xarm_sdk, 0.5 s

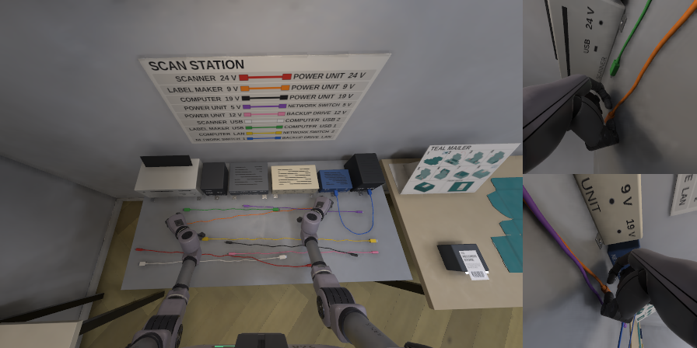R 439 -345 8, 0 -64 -77, 98 -16 13, 6, tips 16 31 108, 22 61 109, 5 43 74, -11 40 65, -27 38 59. L 347 447 3, -8 63 -77, -95 -29 -13, 9, tips 15 -29 108, 22 -63 109, 5 -44 74, -11 -40 66, -27 -37 59. Base. Head 0 66. Camera 220 0 935, 41 0 -91, 0 -100 0
right.set_servo_cartesian([438.6, -344.9, 8.3, 170.1, 38.9, 74.2])
right.set_gripper_position(51)
right.move_thumb(15.8, 31.4, 107.9)
right.move_index(22.2, 61.0, 109.2)
right.move_middle(5.0, 43.3, 73.6)
right.move_ring(-11.3, 40.0, 65.2)
right.move_little(-27.0, 37.5, 59.1)
left.set_servo_cartesian([347.4, 446.7, 2.5, -170.0, 38.7, -66.7])
left.set_gripper_position(83)
left.move_thumb(14.8, -28.9, 108.0)
left.move_index(22.4, -62.9, 108.6)
left.move_middle(5.0, -43.7, 74.0)
left.move_ring(-11.3, -39.9, 65.9)
left.move_little(-27.0, -37.3, 59.4)
base.move(0.0, 0.0, 0.0)
head.move(-0.1, 66.0)

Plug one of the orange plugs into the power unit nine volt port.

right.set_servo_cartesian([443.3, -341.2, 6.5, 170.2, 38.9, 74.3])
right.set_gripper_position(46)
right.move_thumb(15.9, 31.9, 108.9)
right.move_index(22.1, 61.4, 109.3)
right.move_middle(5.0, 43.6, 74.4)
right.move_ring(-11.3, 40.0, 66.1)
right.move_little(-27.1, 37.8, 59.7)
left.set_servo_cartesian([345.4, 445.7, -0.5, -170.3, 38.6, -66.9])
left.set_gripper_position(91)
left.move_thumb(15.8, -28.6, 108.7)
left.move_index(22.4, -64.4, 109.8)
left.move_middle(5.0, -43.8, 73.2)
left.move_ring(-11.4, -39.8, 65.9)
left.move_little(-27.2, -37.3, 59.5)
base.move(0.0, -0.1, 0.0)
